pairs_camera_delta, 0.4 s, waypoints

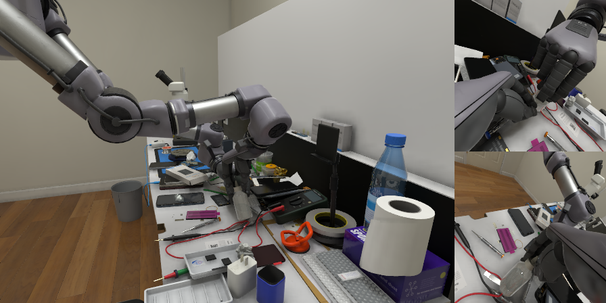R 21 99 709, 1 96 28, -64 -21 74, 1, tips -6 38 120, 21 51 123, 5 58 126, -12 43 55, -28 40 51. L 20 133 741, -12 72 -69, -99 -3 14, 0, tips 15 -42 125, 21 -53 125, 5 -51 126, -11 -40 66, -27 -38 59. Base. Camera 378, -1 -96 -28

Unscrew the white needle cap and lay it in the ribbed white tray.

R: position x=+0 y=+0 z=+0 grip=-1 thumb thumb_x=+23 thumb_y=+34 thumb_z=-13 index index_x=-1 index_y=-14 index_z=-5 middle middle_x=+0 middle_y=-20 middle_z=-10 ring ring_x=+0 ring_y=+0 ring_z=+0 little little_x=+0 little_y=+0 little_z=+0 | L: position x=+1 y=-9 z=+11 thumb thumb_x=+0 thumb_y=-5 thumb_z=-2 index index_x=+0 index_y=+1 index_z=-1 middle middle_x=+0 middle_y=+2 middle_z=-2 ring ring_x=+0 ring_y=+0 ring_z=-5 little little_x=+0 little_y=+0 little_z=-4
